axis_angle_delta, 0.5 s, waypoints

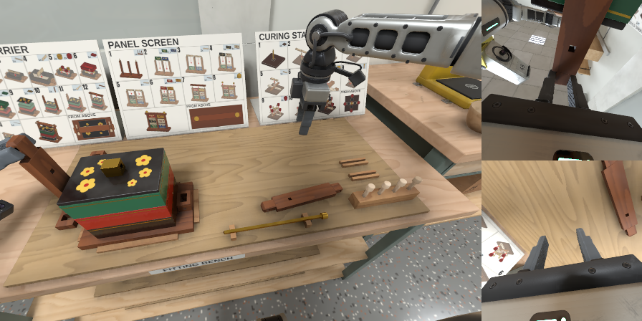R 522 -249 134, 0 0 -100, -97 25 0, 50. L 397 278 242, 0 -95 31, 100 0 0, 22. Base. Head -10 46. Camera 119 -14 446, 68 -12 -72, -17 -98 0

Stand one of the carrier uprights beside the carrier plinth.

right position: 0.0 0.0 0.0
left position: 0.0 0.0 -1.2; gripper: 0.0
base: 0.0 0.0 0.0
head: -0.1 0.0
